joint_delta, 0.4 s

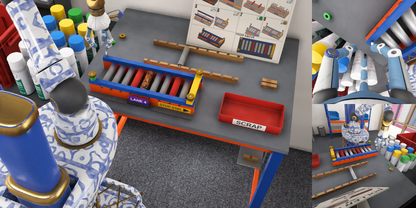R joints -66 45 -69 108 49 62 144, 480 125 126, 0 1 -100, -97 -22 -1, 40, tips 0 -28 147, 24 14 147, -24 14 147. Torso joints 539. Base. Camera -529 -518 1077, 61 25 -75, 36 -93 -1

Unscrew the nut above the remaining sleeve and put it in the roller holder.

R291521294714558524746501t500500500i500500500m500500501 B500500500
